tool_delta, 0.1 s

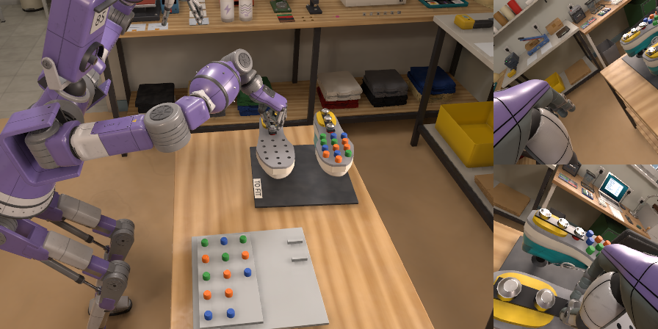R 69 744 1172, 0 100 0, 98 0 -21, 5, tips 20 32 124, 16 61 125, 7 45 62, -10 43 55. L -223 554 1521, 0 100 0, -100 0 -10, 96, tips 15 12 123, 21 -106 124, 4 -106 125, -13 -107 122. Base. Camera 911, -1 60 80, 100 1 0

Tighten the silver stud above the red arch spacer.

R498499500500500500495t500517494i503481493m500500500r500500500 L500500500 B500500500
